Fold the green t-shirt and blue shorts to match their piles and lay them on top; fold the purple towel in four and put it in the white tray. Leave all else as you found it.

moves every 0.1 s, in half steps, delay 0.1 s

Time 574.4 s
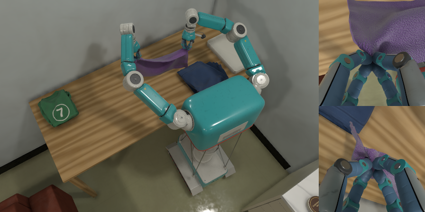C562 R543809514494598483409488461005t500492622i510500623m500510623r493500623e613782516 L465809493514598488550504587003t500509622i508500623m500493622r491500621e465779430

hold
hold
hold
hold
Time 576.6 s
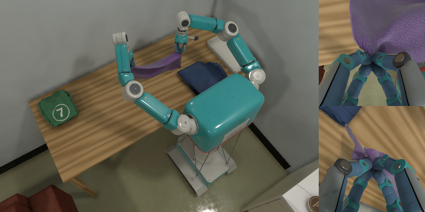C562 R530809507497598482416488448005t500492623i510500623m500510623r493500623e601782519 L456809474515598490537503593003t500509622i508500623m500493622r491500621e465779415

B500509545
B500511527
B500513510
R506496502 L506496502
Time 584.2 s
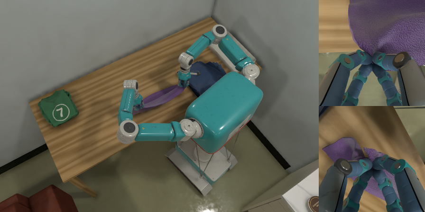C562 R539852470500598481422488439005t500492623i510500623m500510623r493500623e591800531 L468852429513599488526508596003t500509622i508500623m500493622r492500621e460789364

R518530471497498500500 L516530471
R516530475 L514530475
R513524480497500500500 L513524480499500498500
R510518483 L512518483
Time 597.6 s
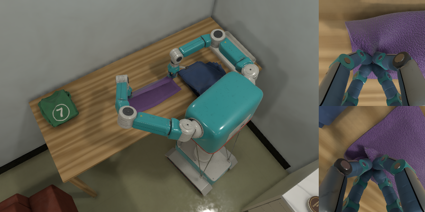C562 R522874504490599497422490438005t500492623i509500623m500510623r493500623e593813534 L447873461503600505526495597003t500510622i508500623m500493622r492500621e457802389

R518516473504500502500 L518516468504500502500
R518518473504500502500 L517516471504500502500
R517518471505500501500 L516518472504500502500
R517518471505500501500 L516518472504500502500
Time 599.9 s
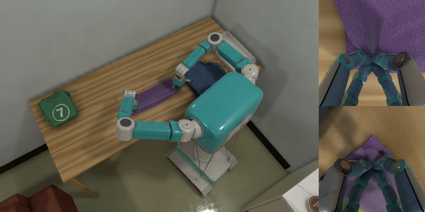C562 R532887489492600503422495437005t500492623i509500623m500510623r493500623e590819532 L456887444500600508526492596003t500510622i508500623m500493622r492500621e455804373

R505504492500500496500 L503506489
R504502495 L503502493498500501500
hold
hold
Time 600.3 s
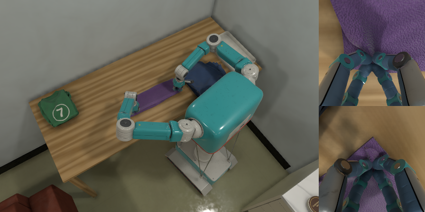C562 R532888487495600503422498437005t500492623i509500623m500510623r493500623e589820531 L457888443500600507526493596003t500510622i508500623m500493622r492500621e455804373

hold
Rt500528476i461500461m500462462r538500459 Lt500472476i463500461m500535464r534500466
Rt500511490i479500483m500479483r520500482 Lt500488490i481500483m500517485r517500486
Rt500489499i507500498m500506498r491500498 Lt500510499i508500498m500490499r491500499
Rt500481501i518500500m500517500r480500500 Lt500517501i519500501m500479502r481500502
Rt500480502i519500501m500519501r478500501 Lt500519502i521500502m500477503r480500503
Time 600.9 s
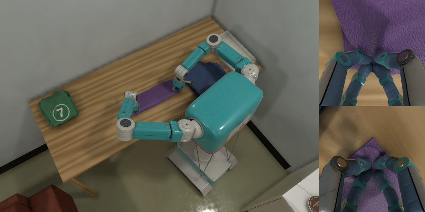C562 R532889487495600503422498437013t500487621i512500621m500513621r490500621e589820531 L457888443500600506526494596012t500514621i511500621m500489620r488500620e455804373

Li516500502m500484502
Rt500497501i506500501m500506501r493500501 Lt500504501i506500501m500494501r494500501
Rt500501500m500500501r499500500 Lt500499500i501500500r499500500
Ri499500500m500499500 Lm500501500r501500500
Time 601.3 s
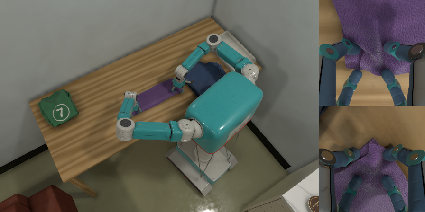C562 R533889487495600503422498437045t500471623i529500623m500529623r471500623e589820531 L457888443500600506526494596045t500530624i528500623m500471623r471500623e455804373

Rt500504499i496500499m500496499r505500499
Rt500507498i490500497m500491497r510500497
Rt500507498m500491497r510500497
Rt500504499i495500499m500495499r505500499
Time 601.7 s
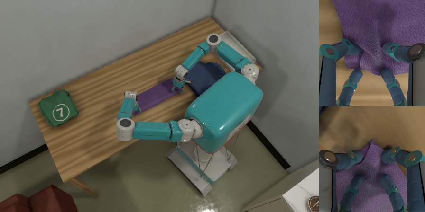C562 R532888487495600503422498437034t500476622i523500621m500523622r477500621e589820531 L457888443500600506526494596043t500528623i528500623m500472623r472500623e455804373

Rt500501500m500499500
Ri501500501m500501501r499500501
Rt500499501i502500501r498500501
Ri502500501m500502501
Rr498500501
Ri501500501
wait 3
R502490499 L501490497
R502480499i501500500 L501480497
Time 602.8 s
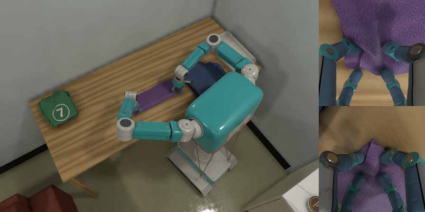C562 R532888487495600503422498437031t500478623i522500623m500522622r478500622e589820531 L457888443500600506526494596043t500528623i528500623m500472623r472500623e455804373

R502470499 L502468499
R502462499 L502460499e505476497
R502454499 L500456500e505478497
R503450501502496499500 L502458499e504486491
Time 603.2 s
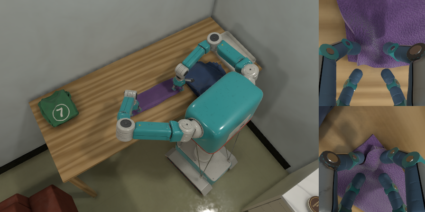C562 R533883487495600503422498437031t500478623i523500623m500522622r478500622e589817531 L457883442500600506526494596043t500528623i528500623m500472623r472500623e456801372

R505448501503492501500 L503460501e504484495
R511448503503490501500t500495501i505500501m500505501r494500501 L502462503e504482495
R518448506503490501500 L504464507503500501500
R523448507503490501500e522464510 L506468506e502494499
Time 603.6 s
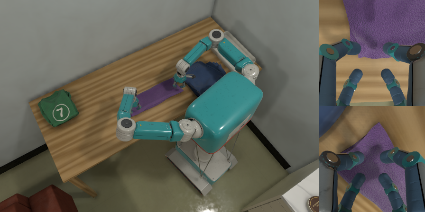C562 R534873488494600504425498434033t500477623i524500623m500523622r477500623e591810532 L457875443500600506526494596043t500528623i528500623m500472623r472500623e457797370

R528450509502490499500t500498500e528464511 L507470508503500501500e503490501
R533452513502490499500 L509472511e503488505
R540454516503490501500 L510474513501500502500e502490508
R543454516503490501500 L510478513501500502500e501494509
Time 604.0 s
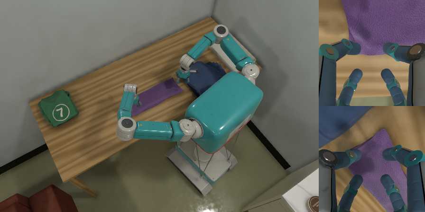C562 R539862490494600505431499428041t500473623i528500624m500527623r473500623e596803535 L458868445499600508526492596043t500528623i528500623m500472623r472500623e457795370

R546458519503490501500 L509480515503500501500
R547462520503490501500 L510484517503500501500
R544466518502492499500 L509488515
R539472514502492499500 L508492514501500502500
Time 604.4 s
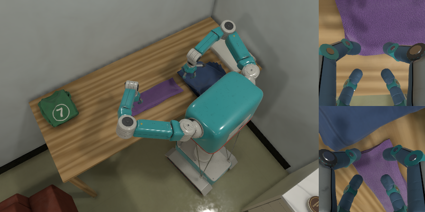C562 R549854494492599507436500423041t500472623i528500624m500527623r472500623e606797539 L460865448498600510526491596043t500528623i528500623m500472623r472500623e458794373

R530480510 L508496509
R523486507500496500500 L506496506
R512492504500498500500
hold
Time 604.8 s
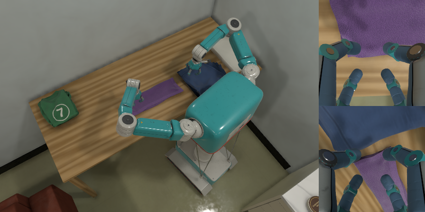C562 R556849497492599507440501420041t500472623i528500624m500527623r472500623e614795541 L462864451498599510526491596043t500528623i528500623m500472623r472500623e458794375

hold
L509498507t500503500i503500500m500497500r497500500
L521500515
L534500526498500501500t500502500m500498500
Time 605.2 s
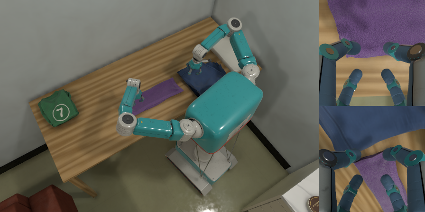C562 R556849497492599507440501420041t500472623i528500624m500527623r472500623e614795541 L463864452498599510526491596046t500530623i529500623m500471623r471500623e458794376

L543504533497500499500
L550508540497500499500
L554514542496500500500
L553518541496500500500
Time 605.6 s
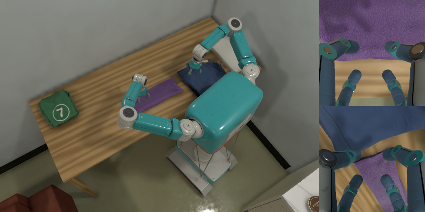C562 R556849497492599507440501420041t500472623i528500624m500527623r472500623e614795541 L472866460498600508526493596048t500531623i531500623m500469623r469500623e458794385

L549522538495500499500e512506563
L546526533
L543528532497500499500
L540534527497500499500
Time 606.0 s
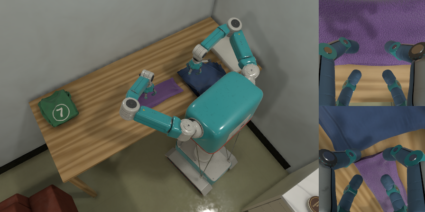C562 R556849497492599507440501420041t500472623i528500624m500527623r472500623e614795541 L482872468498600504526497597048t500531623i531500623m500469623r469500623e460796398

L536538525496500498500
L531540521496500498500
L525542515497500499500
L518534510
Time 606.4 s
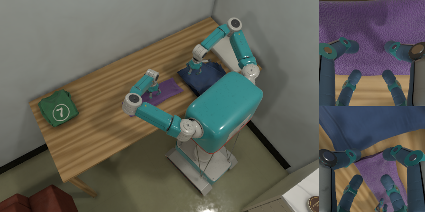C562 R556849497492599507440501420041t500472623i528500624m500527623r472500623e614795541 L490881473500600501526499597048t500531623i531500623m500469623r469500623e463801408

L510524505499500498500
L505510501
L503500501500500500500
hold
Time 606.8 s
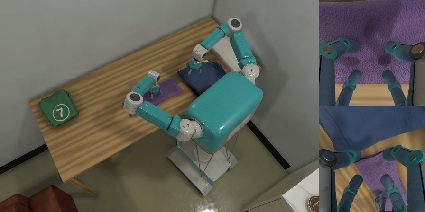C562 R556849497492599507440501420041t500472623i528500624m500527623r472500623e614795541 L492885474500600500526500597048t500531623i531500623m500469623r469500623e464805412

hold
L498502497
L495506496
L495510496
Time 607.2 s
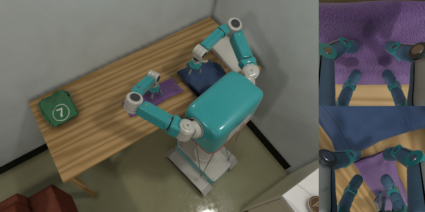C562 R556849497492599507440501420041t500472623i528500624m500527623r472500623e614795541 L491886474500600500526500597048t500531623i531500623m500469623r469500623e464805412

L495512496
L498514497
L501514497
L502510499
